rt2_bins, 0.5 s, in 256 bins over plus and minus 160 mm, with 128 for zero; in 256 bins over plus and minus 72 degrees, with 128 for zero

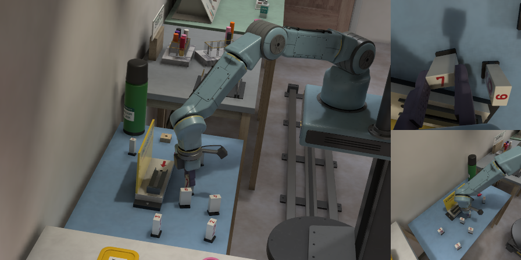R 475 476 52, -13 -8 -99, -50 86 -1, 29. Camera 281 2031 1053, 11 -88 -47, -98 -18 9

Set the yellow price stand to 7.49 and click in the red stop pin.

0 152 104 160 128 128 141 184
